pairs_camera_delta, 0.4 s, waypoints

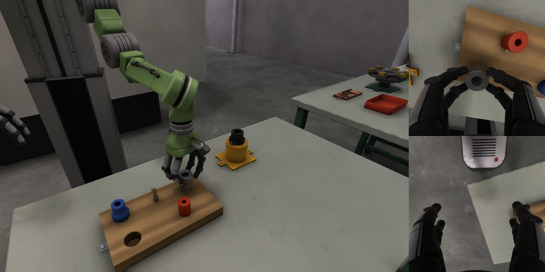R -496 13 495, 1 86 51, 95 -16 26, 126, tips 18 -74 147, 18 74 147, -18 74 147, -18 -74 147. L -55 113 631, 1 86 51, -70 37 -61, 34, tips 18 26 146, 18 -24 146, -18 -24 146, -18 25 146. Base. Camera 497, -1 -86 -51

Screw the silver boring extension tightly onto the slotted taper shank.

R: position x=+0 y=+0 z=+0 rotation rx=+0.0 ry=+0.0 rz=+0.0 | L: position x=+0 y=+8 z=+5 rotation rx=+0.0 ry=+0.2 rz=-0.1 grip=-6 thumb thumb_x=+0 thumb_y=-6 thumb_z=+0 index index_x=+0 index_y=+1 index_z=+0 middle middle_x=+0 middle_y=+1 middle_z=+0 ring ring_x=+0 ring_y=-4 ring_z=+0 | base forward=-1 left=+0 turn_left=+0.0
